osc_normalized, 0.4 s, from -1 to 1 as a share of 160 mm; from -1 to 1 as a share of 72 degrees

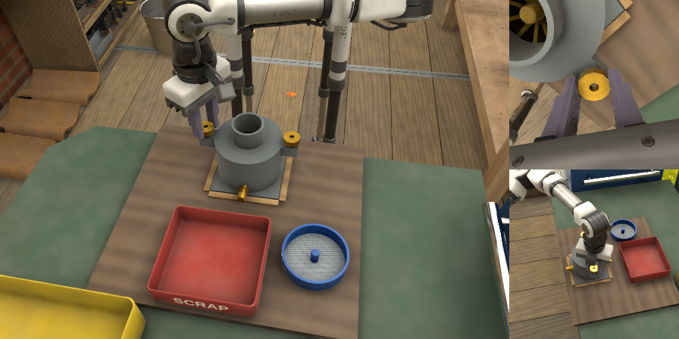R 653 -140 127, 0 0 -100, 81 -59 0, 28. Camera 1198 7 665, -64 -7 -77, -7 100 -3

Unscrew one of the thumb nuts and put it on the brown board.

[0.000, -0.002, 0.002, -0.001, 0.001, 0.406, 0.21]
